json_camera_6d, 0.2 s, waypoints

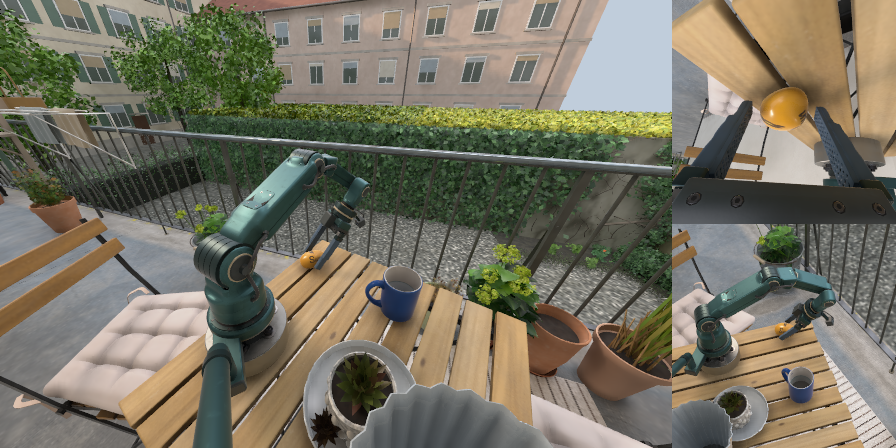R -64 93 642, -55 82 17, 44 45 -78, 71. Camera 1129, 0 -86 -51
{"arm": {"position": [-0.064, 0.093, 0.642], "rotation": [0.710, 0.353, 0.610, 0.441, 0.452, -0.775], "gripper": 0.071}}

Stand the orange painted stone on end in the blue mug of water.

{"arm": {"position": [-0.067, 0.097, 0.643], "rotation": [0.710, 0.352, 0.610, 0.441, 0.452, -0.775], "gripper": 0.071}}
